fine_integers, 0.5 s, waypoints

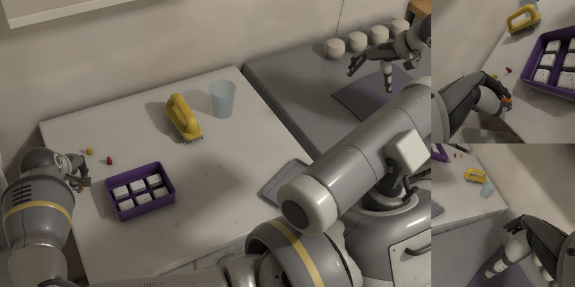R 600 -280 179, 0 0 -100, 91 42 0, 81, tips 13 -10 103, 18 89 104, 3 90 105, -11 90 102, -24 88 86. L 698 422 47, 0 0 -100, -87 50 0, 5, tips 13 -28 104, 21 -46 105, 5 -46 106, -8 -34 50, -18 -34 45. Camera -30 436 897, 61 -30 -73, -43 -90 1
59995,-27989,17886,16910,26463,14,8060,1255,-1035,10329,1774,8899,10427,331,8962,10528,-1054,8990,10218,-2366,8784,8576,69797,42174,4702,-15718,27159,19,519,1278,-2847,10443,2071,-4604,10547,514,-4648,10576,-818,-3403,4961,-1798,-3363,4511

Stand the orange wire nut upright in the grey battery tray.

60007,-27988,17865,16913,26464,9,8060,1252,-1034,10329,1776,8898,10428,330,8961,10529,-1056,8989,10218,-2367,8783,8577,69809,42067,5985,-15607,27238,33,0,1355,-3681,10207,1939,-4122,10377,542,-4195,10375,-828,-3414,4947,-1774,-3409,4478
